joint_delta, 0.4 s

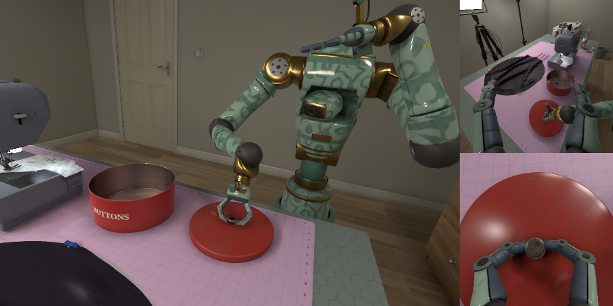R joints 22 39 -39 110 -163 71 -45, 426 -171 20, 57 0 -82, 0 -100 0, 14, tips 0 -14 85, 0 11 86. L joints 66 11 -29 128 50 -87 106, 386 -54 414, 56 -78 -30, -83 -55 -10, 83, tips 0 50 96, 0 -49 97. Torso joints 339. Camera 861 -44 369, -89 -30 -35, -35 93 8

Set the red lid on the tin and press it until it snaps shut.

R504503508516509519497486t500503498i500495497
